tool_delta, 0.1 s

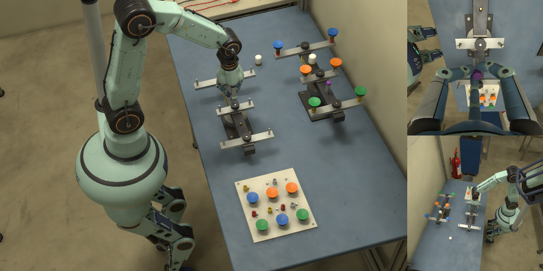R -30 1392 1296, 0 100 2, 95 1 -30, 10, tips 0 -10 145, 14 4 146, -13 6 145. Base. Camera 1597, -7 78 62, 100 9 0

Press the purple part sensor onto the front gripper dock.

R470533523499499487505t500519488i468488477m530485479 B500500500
